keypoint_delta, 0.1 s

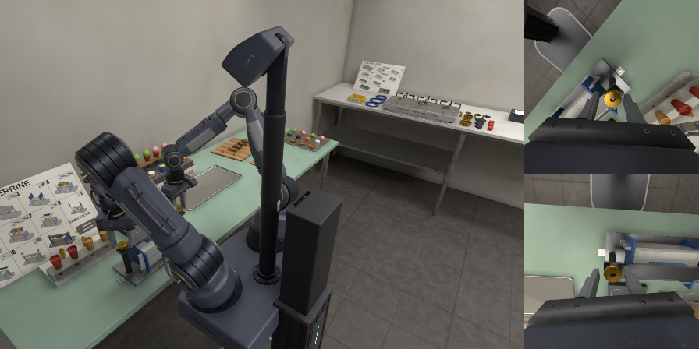R -296 745 1003, 0 100 0, -45 0 -89, 44. L -435 744 802, 1 100 -1, -100 1 -9, 44. Base. Camera 888, 2 50 86, 100 -3 0

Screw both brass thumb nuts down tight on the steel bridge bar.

R500501499483499466518499537 L501500499539499505459500498 B500500500
